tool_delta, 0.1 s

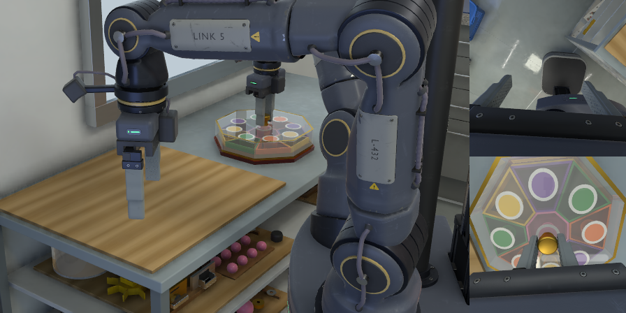R 84 633 1737, -1 100 0, 56 0 83, 29. L -116 440 916, 0 100 0, 7 0 100, 110. Base. Camera 705, 1 39 92, 100 -2 0

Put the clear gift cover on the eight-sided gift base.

R499500501501500500519 L500500500500500500500 B500500500
